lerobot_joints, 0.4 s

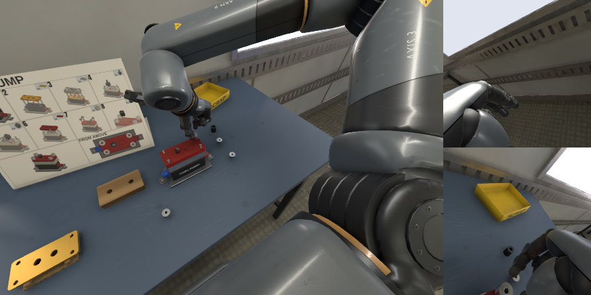R joints 123 71 -108 119 -94 88 -64, 470 -164 954, 0 1 -100, 64 -77 -1, 15, tips 17 24 123, 25 68 125, 6 43 74, -13 40 66. L joints -35 59 64 135 61 -101 45, 313 567 1011, 0 1 -100, -70 -71 -1, 96, tips 17 13 122, 29 -106 123, 6 -107 125, -18 -107 121. Torso joints 532. Base. Camera 118 -40 1285, 57 -35 -74, -52 -85 0
{"right_j1.pos": 123.3, "right_j2.pos": 70.8, "right_j3.pos": -108.2, "right_j4.pos": 118.9, "right_j5.pos": -94.2, "right_j6.pos": 88.4, "right_j7.pos": -63.6, "right_grip.pos": 16, "right_thumb_x.pos": 17.0, "right_thumb_y.pos": 24.3, "right_thumb_z.pos": 123.4, "right_index_x.pos": 25.4, "right_index_y.pos": 68.2, "right_index_z.pos": 125.0, "right_middle_x.pos": 5.6, "right_middle_y.pos": 43.4, "right_middle_z.pos": 74.4, "right_ring_x.pos": -13.1, "right_ring_y.pos": 40.1, "right_ring_z.pos": 66.4, "left_j1.pos": -35.3, "left_j2.pos": 59.4, "left_j3.pos": 64.4, "left_j4.pos": 134.6, "left_j5.pos": 60.5, "left_j6.pos": -101.0, "left_j7.pos": 44.6, "left_grip.pos": 100, "left_thumb_x.pos": 16.9, "left_thumb_y.pos": 12.7, "left_thumb_z.pos": 122.0, "left_index_x.pos": 29.1, "left_index_y.pos": -106.0, "left_index_z.pos": 123.5, "left_middle_x.pos": 5.6, "left_middle_y.pos": -106.9, "left_middle_z.pos": 124.6, "left_ring_x.pos": -18.0, "left_ring_y.pos": -107.0, "left_ring_z.pos": 121.0, "t1.pos": 531.5, "forward.pos": 0.0, "left.pos": 0.0, "turn_left.pos": 0.0}

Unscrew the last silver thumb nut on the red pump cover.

{"right_j1.pos": 120.7, "right_j2.pos": 55.2, "right_j3.pos": -113.1, "right_j4.pos": 97.6, "right_j5.pos": -70.3, "right_j6.pos": 104.5, "right_j7.pos": -22.7, "right_grip.pos": 16, "right_thumb_x.pos": 17.1, "right_thumb_y.pos": 24.2, "right_thumb_z.pos": 123.4, "right_index_x.pos": 25.0, "right_index_y.pos": 68.3, "right_index_z.pos": 124.9, "right_middle_x.pos": 5.6, "right_middle_y.pos": 43.5, "right_middle_z.pos": 75.1, "right_ring_x.pos": -13.2, "right_ring_y.pos": 40.3, "right_ring_z.pos": 66.1, "left_j1.pos": -35.4, "left_j2.pos": 59.2, "left_j3.pos": 64.3, "left_j4.pos": 134.7, "left_j5.pos": 60.4, "left_j6.pos": -100.9, "left_j7.pos": 44.6, "left_grip.pos": 100, "left_thumb_x.pos": 16.9, "left_thumb_y.pos": 12.7, "left_thumb_z.pos": 122.0, "left_index_x.pos": 29.1, "left_index_y.pos": -106.0, "left_index_z.pos": 123.5, "left_middle_x.pos": 5.6, "left_middle_y.pos": -106.9, "left_middle_z.pos": 124.6, "left_ring_x.pos": -18.0, "left_ring_y.pos": -107.0, "left_ring_z.pos": 121.0, "t1.pos": 532.9, "forward.pos": -0.1, "left.pos": 0.0, "turn_left.pos": 0.0}
